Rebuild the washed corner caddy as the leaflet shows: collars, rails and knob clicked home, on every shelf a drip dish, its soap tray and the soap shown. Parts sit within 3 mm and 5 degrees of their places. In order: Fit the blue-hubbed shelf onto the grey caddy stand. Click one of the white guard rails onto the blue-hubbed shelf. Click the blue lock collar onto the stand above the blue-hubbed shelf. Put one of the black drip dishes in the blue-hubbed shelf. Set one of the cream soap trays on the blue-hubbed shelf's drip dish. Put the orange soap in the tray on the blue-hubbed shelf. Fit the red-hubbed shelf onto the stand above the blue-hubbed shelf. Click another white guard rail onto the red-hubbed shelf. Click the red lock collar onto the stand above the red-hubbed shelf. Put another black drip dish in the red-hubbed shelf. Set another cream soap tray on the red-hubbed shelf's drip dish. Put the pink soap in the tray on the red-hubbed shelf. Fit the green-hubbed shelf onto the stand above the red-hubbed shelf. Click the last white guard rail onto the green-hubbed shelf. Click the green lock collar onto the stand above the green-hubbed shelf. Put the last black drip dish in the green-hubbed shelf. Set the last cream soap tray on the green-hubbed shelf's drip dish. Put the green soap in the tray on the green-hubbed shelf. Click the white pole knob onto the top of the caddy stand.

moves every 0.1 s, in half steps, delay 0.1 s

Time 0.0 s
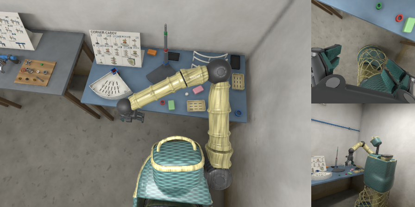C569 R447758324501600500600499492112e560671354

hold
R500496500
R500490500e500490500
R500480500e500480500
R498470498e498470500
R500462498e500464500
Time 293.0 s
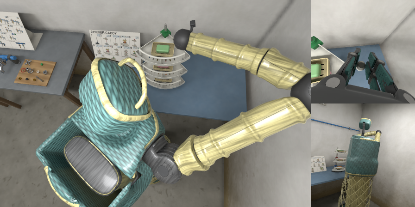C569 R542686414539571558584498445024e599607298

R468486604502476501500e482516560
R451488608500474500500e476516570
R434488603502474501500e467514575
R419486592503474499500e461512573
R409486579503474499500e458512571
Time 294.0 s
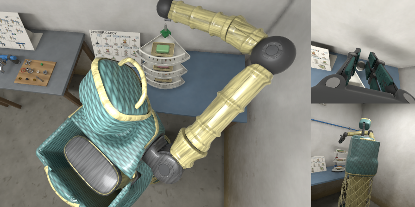C569 R507681459513572568599499483024e580613334

R481542509e490520524
R494536504e498518514
R498526499
R499516497
R499508497
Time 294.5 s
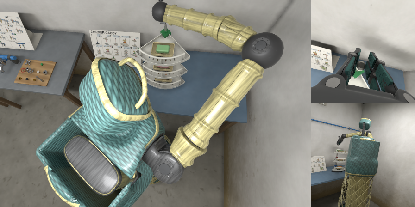C569 R502689463511571569599499485024e577618340

R500504500
hold
R500500500
hold
hold
hold
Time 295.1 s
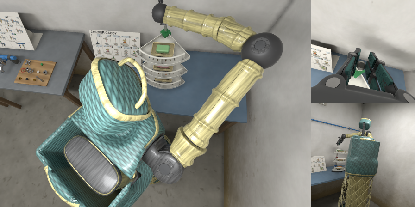C569 R501691463511571569599499485024e577618340

R500502500
R501504498501500498500
R501512498
R498520499
R497520501
R499512502
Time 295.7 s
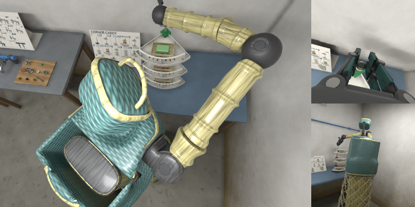C569 R502693462512571569599498485024e577619341

R500512500
hold
hold
hold
hold
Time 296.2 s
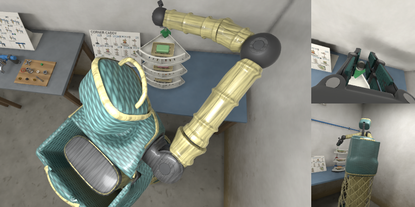C569 R501695463512571569599498485024e577619341

hold
R503498499
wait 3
R501500498498500499500
hold
R501504498
R501508498
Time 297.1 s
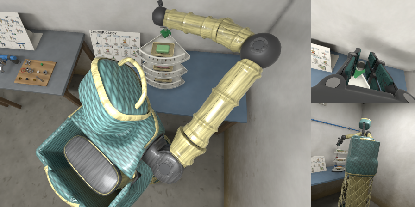C569 R501695463512571569599498485024e577619341

R501514498
R501514498
R501518498
hold
hold
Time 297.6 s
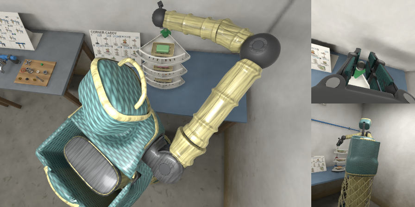C569 R501696463512571570599499485024e577620342

R503510499
R503504499
R501502498
R501500498498500499517
hold
hold
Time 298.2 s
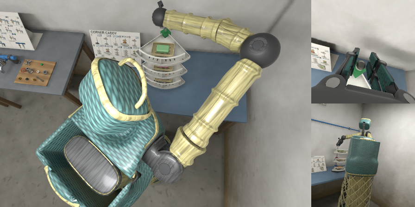C569 R502696463512572569599498485040e577620342

hold
R498498499
R498486488
R496470472e510484480
R493452454e514472467
R489442442500500500540e511462457
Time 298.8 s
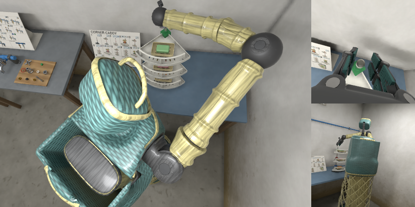C569 R501693460512572569599498485042e578618339

R488438441500500500540
R490440446500500500540
R491444453500500500533
R493444458
R493446465
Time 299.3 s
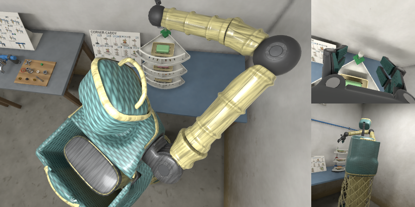C569 R499677445512571569599498485097e580607327

R494450472e503480473
R495462481
R498478488
R500490496
hold
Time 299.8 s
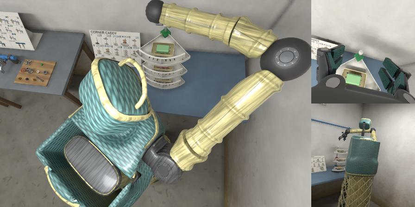C569 R498666438512571569599498485100e581602320

hold
hold
hold
R498500499
hold
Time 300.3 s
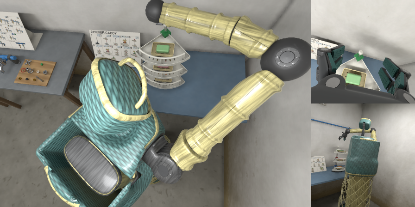C569 R498665438512571569599498485100e581601320

hold
hold
hold
hold
hold
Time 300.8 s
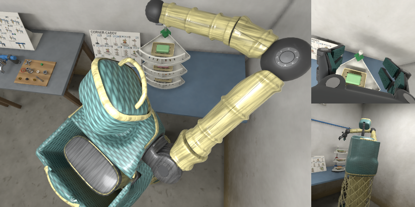C569 R498665438512571569599498485100e581601320

done
